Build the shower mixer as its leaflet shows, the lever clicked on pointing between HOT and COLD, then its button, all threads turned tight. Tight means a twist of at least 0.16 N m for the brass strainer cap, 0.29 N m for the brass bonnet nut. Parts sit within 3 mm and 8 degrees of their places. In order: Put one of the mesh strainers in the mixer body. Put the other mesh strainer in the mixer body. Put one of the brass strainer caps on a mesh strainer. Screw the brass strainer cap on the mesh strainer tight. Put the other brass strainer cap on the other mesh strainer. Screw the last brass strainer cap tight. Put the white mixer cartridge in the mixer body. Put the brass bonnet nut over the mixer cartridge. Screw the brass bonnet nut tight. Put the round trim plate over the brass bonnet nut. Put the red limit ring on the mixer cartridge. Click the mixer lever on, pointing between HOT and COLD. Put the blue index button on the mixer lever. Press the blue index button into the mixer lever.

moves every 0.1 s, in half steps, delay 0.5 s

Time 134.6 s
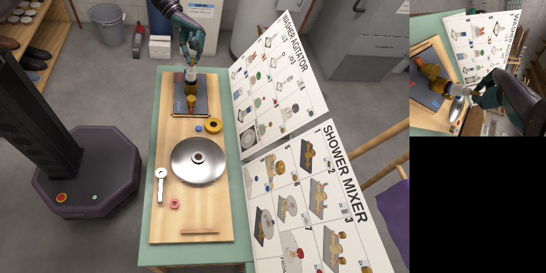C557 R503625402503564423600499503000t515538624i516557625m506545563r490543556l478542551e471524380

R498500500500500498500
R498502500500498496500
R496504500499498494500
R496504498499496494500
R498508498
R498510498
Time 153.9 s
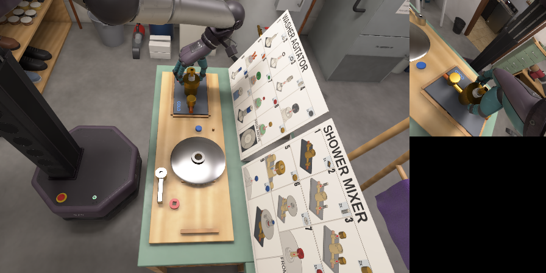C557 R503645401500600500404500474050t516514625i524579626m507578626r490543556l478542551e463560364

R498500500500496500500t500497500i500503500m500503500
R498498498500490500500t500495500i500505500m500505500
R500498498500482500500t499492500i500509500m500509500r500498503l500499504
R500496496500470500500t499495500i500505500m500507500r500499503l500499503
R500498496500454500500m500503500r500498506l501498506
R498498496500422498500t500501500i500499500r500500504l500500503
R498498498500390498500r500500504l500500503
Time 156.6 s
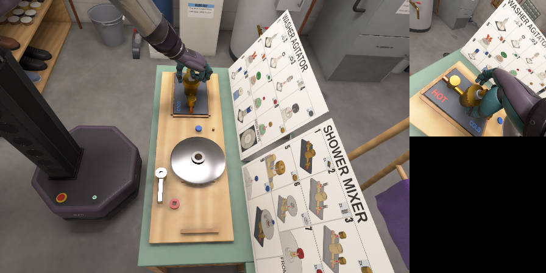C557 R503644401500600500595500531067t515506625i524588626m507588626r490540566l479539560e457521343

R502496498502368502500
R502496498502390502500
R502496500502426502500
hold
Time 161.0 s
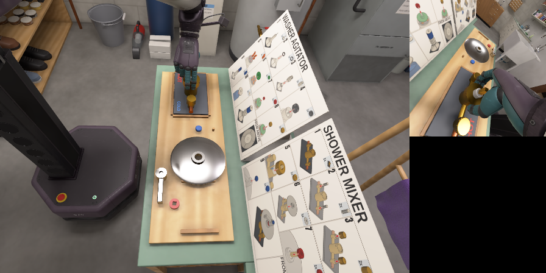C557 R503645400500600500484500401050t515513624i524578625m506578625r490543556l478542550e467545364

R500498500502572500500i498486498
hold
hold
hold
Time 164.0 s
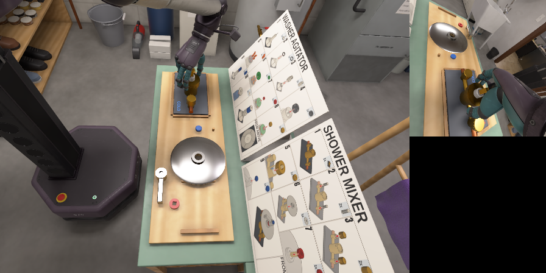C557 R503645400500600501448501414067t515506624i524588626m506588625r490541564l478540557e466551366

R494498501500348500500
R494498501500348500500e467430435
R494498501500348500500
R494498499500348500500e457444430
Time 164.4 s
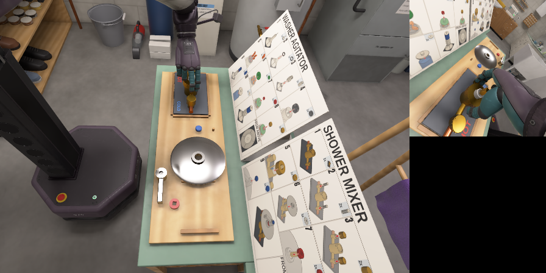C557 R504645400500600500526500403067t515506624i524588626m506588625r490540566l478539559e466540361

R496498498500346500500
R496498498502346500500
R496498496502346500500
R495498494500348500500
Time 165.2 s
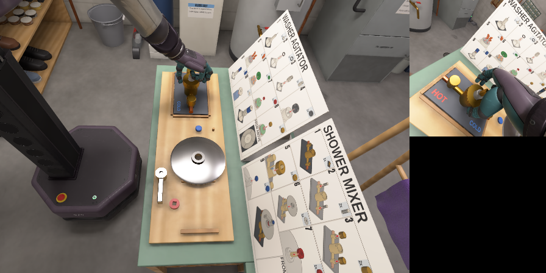C557 R504645401500600500595500531067t515506624i524588626m506588625r490540566l479539559e457521344

R504496496502368502500
R502496498502390502500
R502496500502428502500
R502496502500460502500
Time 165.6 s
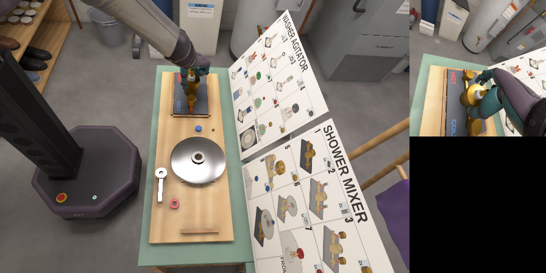C557 R503645401500600499543501590067t515506624i524588626m506588625r490540566l479539559e453526336

hold
hold
hold
hold
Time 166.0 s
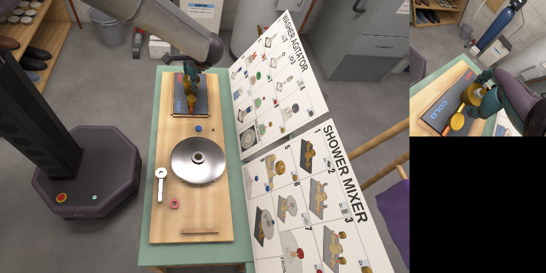C557 R503645400501600500471501596067t515506624i524588626m506588625r490540566l479539559e457535342

hold
hold
R498500500
hold
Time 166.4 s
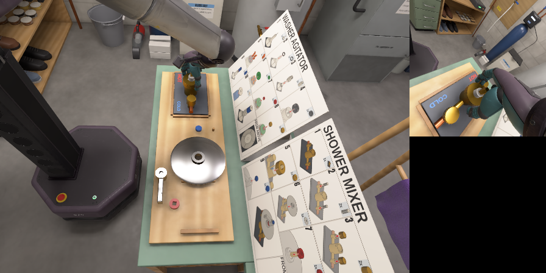C557 R503645400500600500455500589067t515506624i524588626m506588625r490540566l479539559e459537345

hold
Rt500506500i500497499m500495500
hold
R498498502500502500500t500506500i500496500m500495500
Rt500505500i500494500m500495500
Rt500504500m500495500
R498498500500504500500t500499500i500495500m500495500
R498500500500506500500t500504500i499498500m500498499
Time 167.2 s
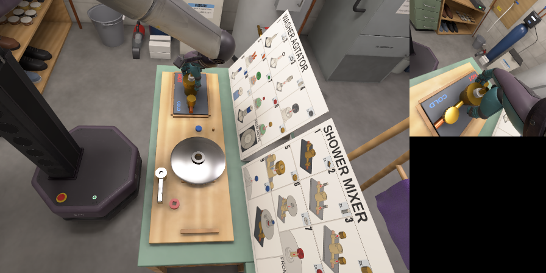C557 R503645400500600500455500589062t515509624i524586625m506585625r490540566l479539559e459537346

R498500498500512500500t501515499i499494500m500494499r500500498l500500498
R498500498500524498500t502526496i499490499m500490497r500500497
R498498500502540498500t502527495i499488498m500488497r500500497l500500497
R498498500502564500500t503527495i499486498m500486497r500500497
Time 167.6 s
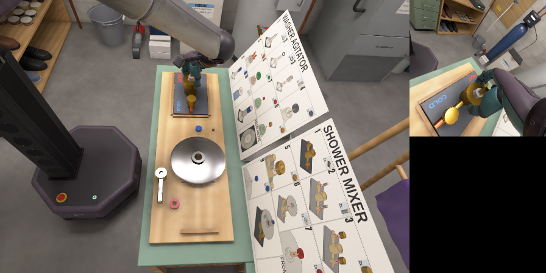C557 R503645400500600500455500589054t515512624i524581625m506580626r490540566l479539559e459537346

R498498500500590500500r500500497l501501498
R498498500500612500500t503527494r500500497l501501498
R498498500500630500500r500500497l500501498
R498498500502638498500
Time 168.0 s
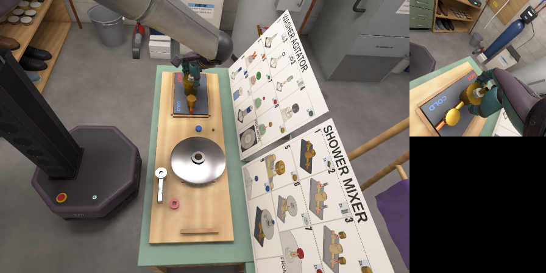C557 R503645400500600500462500593051t514514624i524580625m506579625r490540564l479540557e459536345

R498498500502642498500r500501497l500500498
R498498500502644498500
R498498500500644500500t504528494m499489497l500501498e536458559
R498498500500644500500
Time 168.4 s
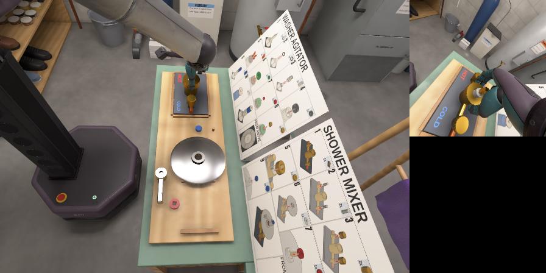C557 R503645400500600499508501600050t514514624i524579625m507579625r490540560l479540555e454532338

R496498498498644500500i498489498r499501499l500501499e546502572
R496498498496644500500
R496498500496644500500e546536574
R496498500496644500500r500502499
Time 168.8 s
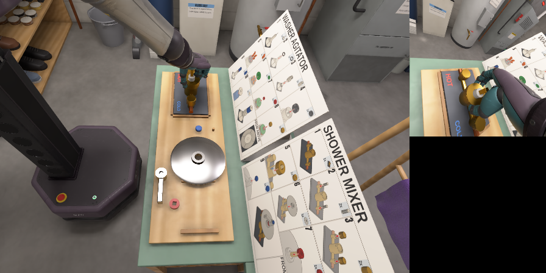C557 R503645400500600501573500568050t514513624i524578625m506578625r490541557l479541552e453523337

R496498502498644500500e537562569
R496498502498644500500
R496498502498644500500e524578558
R498498502498644502500
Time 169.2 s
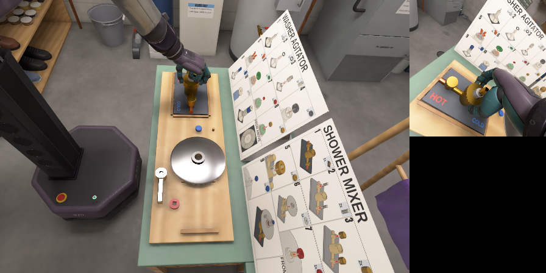C557 R503645400500600502600500498050t514512624i523578625m506577625r490542556l478542551e459522346

R498498502498644502500
R498498504500644502500
R498498504500646500500
R498498502500646500500e499570530
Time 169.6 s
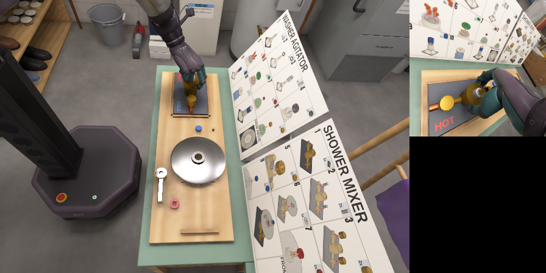C557 R503645400501600501571500430050t514513624i523578625m505577625r490543556l478542551e465529356

R500498502500646500500
R500498502502644500500
R500498502502642500500
R500498500502628500500
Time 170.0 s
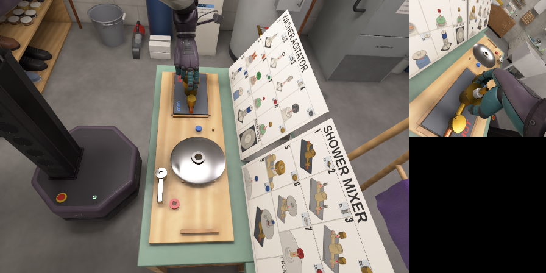C557 R503645400500600500503500400050t514513624i523579625m505578625r490543556l478542551e467540363

R500498500502606502500
R500498500500570502500
R500498498500538500500
R500498498500516500500
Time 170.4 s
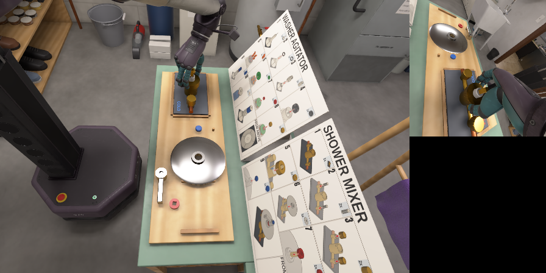C557 R503645400501600499433500425050t515514624i523579625m505578625r490543556l478542551e467550367

hold
hold
hold
Rt502521497i499490499m500491498
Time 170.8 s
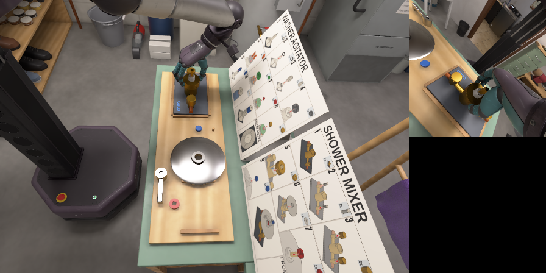C557 R503645401500600500405500470050t515514624i523579625m505578625r490543556l478542551e465556366

Rt501507500i500497500m500497500
R498498500500498500500t500499500i500501500m500501500
R498498500500496500500t500497500i500503500m500503500
R498498500500488500500t500495500i500505500m500505500
R498498498500482500500t500491500i500509500m500509500r500498504l501498502
R498500498500470500500t500494500i500505500m501506500l500499503
R498500498500454500500t500498500i500501500m501502500r500498507l501498506
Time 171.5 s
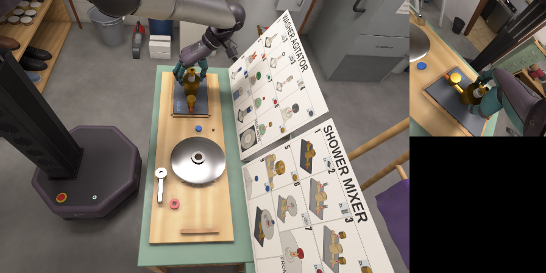C557 R503645401500600500403500474052t515513624i523580625m505579626r490543556l478542551e465556365

R498500500502422500500r500500504l500500504
R498498500500392500500r500500502l500500502e509470509
R498498500500366500500r500500502l500500502
R498498498500354500500
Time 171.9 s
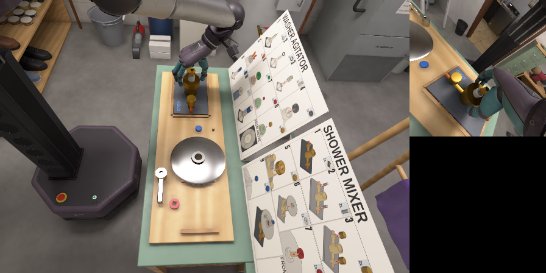C557 R503645400500600500405500468067t515506624i523588626m505587626r490542558l479541552e465556366

R498498498500350500500r500500502
R496498498500350500500r500500502l500500501
R496498498498350500500e499434470
R496498498498348500500r500499501
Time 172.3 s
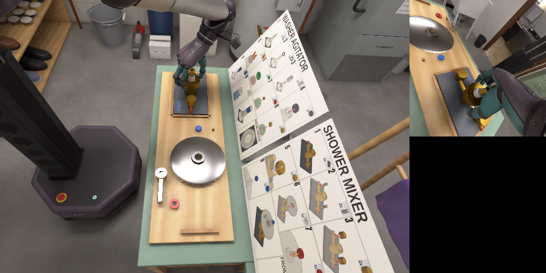C557 R503645400500600500426500433067t515506624i523587625m506587626r490541562l478540557e466553367

R496498498498348500500l501499501
R496498500500348500500e483422450
R494498501500348500500e476426442
R494498501500348500500
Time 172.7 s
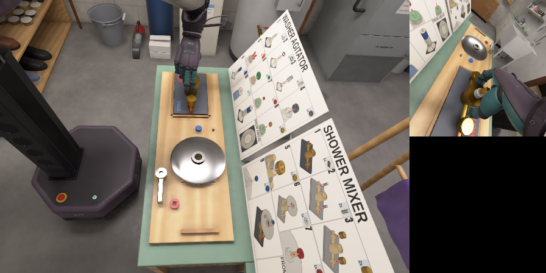C557 R503645400500600501495501400067t515506624i523587625m506587626r490541565l478540559e467544365

R494498501500348500500e463438431
R494498501502348500500
R494498501502348500500e452466423
R496498498502348500500
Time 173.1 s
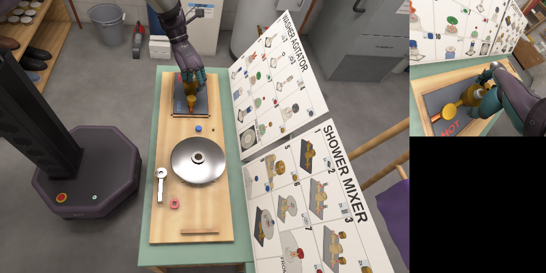C557 R504645400500600500569500428067t515506624i523587625m506587626r490540566l479539560e466533359

R496498496500348500500
R495500492500348500500
R497500490500350500500e464558441
R499500490500350500500
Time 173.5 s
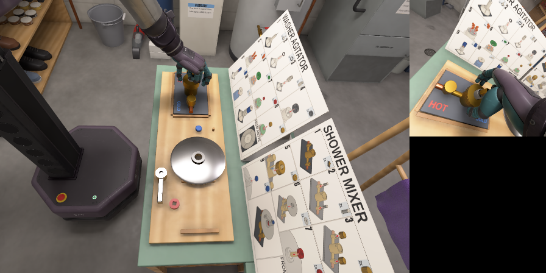C557 R504645401500600500600500500067t515506624i523587625m506587626r490540566l479539560e461523350

R501498492500350500500
R501496494502352500500
R502496496502368502500
R502496498502390502500
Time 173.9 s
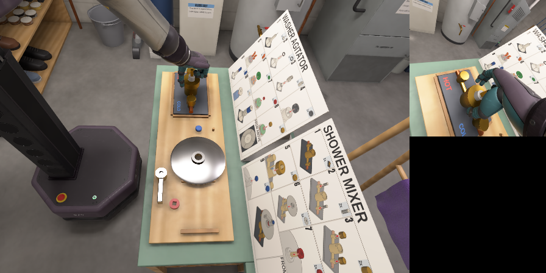C557 R503645402500600500569500572067t515506624i523587625m506587626r490540566l479539560e455522339

R502496500500428502500
hold
R502498500500484502500
hold
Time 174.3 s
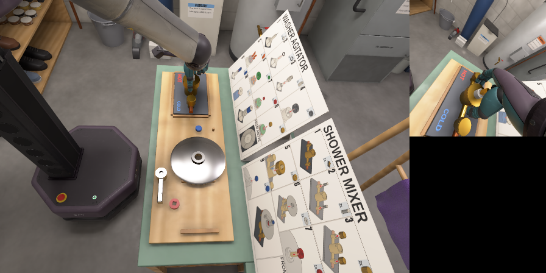C557 R503646401501600499496501600067t515506624i523587625m506587626r490540566l479539560e454531337

hold
hold
hold
Rt500506500i500495500m500495500
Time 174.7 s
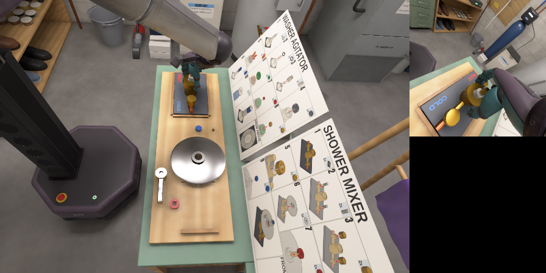C557 R503645400500600500458500591067t515506624i523587625m506587626r490540566l479539560e458537344

R498498500500502498500
Rm500495500
R498498500t500505500i500495500m500495500
R498498500500502500500t500504500i500495500m500495500
R498498500500504500500t500499500i500495500m500499500
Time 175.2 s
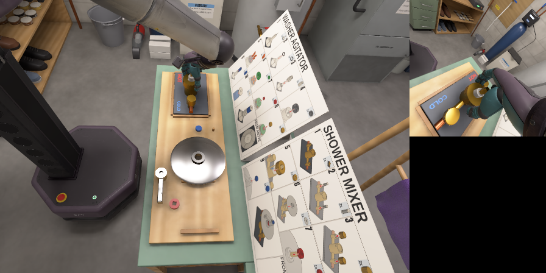C557 R503645400500600500457500590067t515506624i523587625m506587626r490540566l479539560e459537345

R498498500500506500500t501511499m500495498r500500499l500500499
R498500498500512500500t502523497i499491499m500489497r500500497l500500497
R498500498500524500500t503533493i499486498m500485496l501500497
R498498500500540500500i498485497r500500497
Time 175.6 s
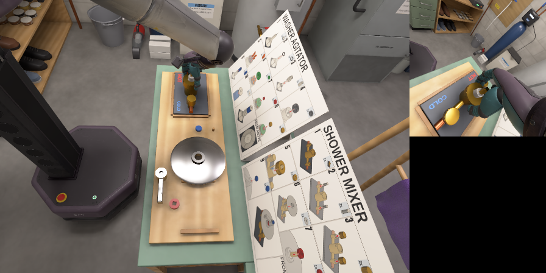C557 R503645400500600500457500590055t515512624i523582626m506581626r490540566l479539560e459537345

R498498500500564500500t503533492i498483497m499483496r500500497l501501497
R498498500500590500500
R498498500500614500500r500500497l500500498
R498498500502630500500r500500497l500500498
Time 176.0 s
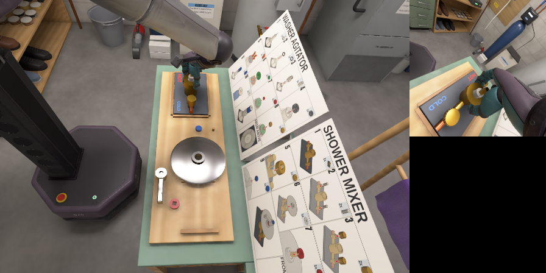C557 R503645400500600500460500592052t515513624i524580626m506579625r490540565l479539559e459537344

R498498500502640498500
R498498502502644498500
R498498500500646498500t504533492r500501498l500501498
R498498500500648498500
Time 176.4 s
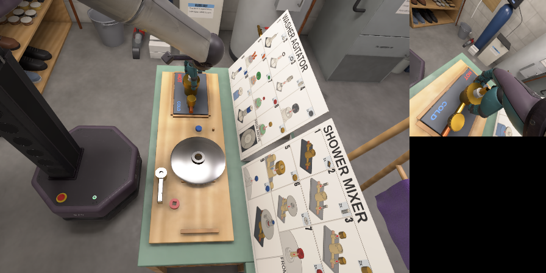C557 R503645400500600499487501599050t514514624i524579625m506579625r490540561l479540555e455534339

R500498500500648498500e551476583
R498498498498648498500m501486496r499502499l500501499e551500583
R498498498498646500500
R496498498496646500500e544538576
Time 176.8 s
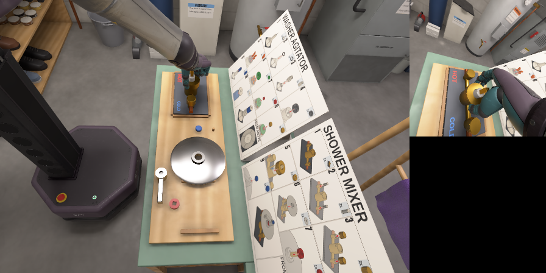C557 R503645400500600500554500584050t514513625i524578625m505578625r491540558l479540553e452525336

R496498500496646500500
R496498502496646500500e533562563
R496498502498646500500
R496498502498648500500
